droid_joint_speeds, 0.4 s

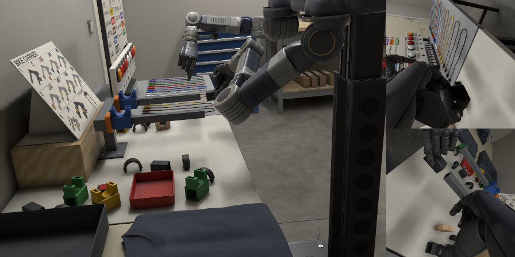R joints 85 84 -80 81 120 -88 -98, 422 -406 199, 25 0 -97, 0 100 0, 39, tips 15 10 124, 15 84 126, 6 44 74, -10 40 66, -22 39 59. L joints -23 55 -72 97 11 -80 1, 329 -243 157, 65 1 -76, 0 100 0, 17, tips 16 -24 124, 15 -68 125, 7 -45 62, -10 -43 56, -22 -41 51. Torso joints 574. Base. Camera 462 1253 560, -2 -94 -34, -100 5 -8

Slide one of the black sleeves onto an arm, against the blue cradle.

[0.01, 0.00, 0.00, 0.00, 0.00, 0.00, 0.00, 0.59, 0.000, 0.000, 0.000, 0.000, 0.000, 0.000, 0.000, 0.000, 0.000, 0.000, 0.000, 0.000, 0.000, 0.000, 0.000, 0.01, 0.02, 0.03, -0.08, 0.04, 0.07, -0.05, 0.98, 0.000, 0.000, 0.000, 0.000, 0.000, 0.000, 0.000, 0.000, 0.000, 0.000, 0.000, 0.000, 0.000, 0.000, 0.000, 0.000, 0.000, 0.000, 0.000]
